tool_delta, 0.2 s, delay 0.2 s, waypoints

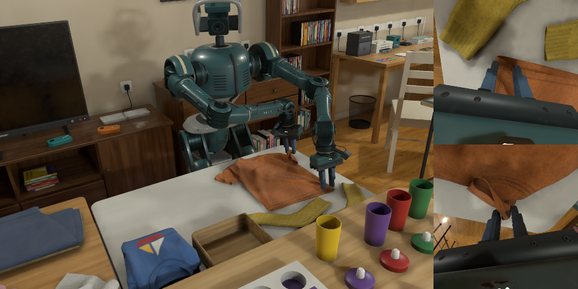R 279 697 1392, 15 99 8, -82 8 56, 20. L 364 713 1130, 8 99 -14, -91 2 -41, 28. Base. Camera 1496, -2 42 91, 100 6 0

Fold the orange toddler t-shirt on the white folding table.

R500500500500499500490 L500499499500500502500
